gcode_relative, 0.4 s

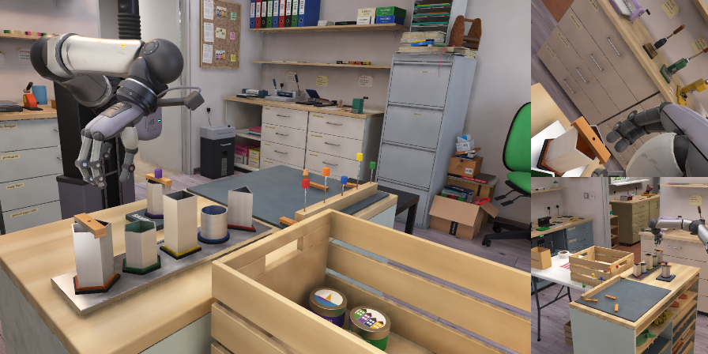R 437 -579 170, -3 -4 -100, -33 -94 5, 27, tips 13 19 104, 20 59 106, 6 59 105, -8 34 55. Base. Camera 810 -1016 340, -28 92 -28, 95 30 5

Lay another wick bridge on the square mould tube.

G91 G1 X27.6 Y115.8 Z-17.4 A1.0 B0.5 C19.8 S27.3
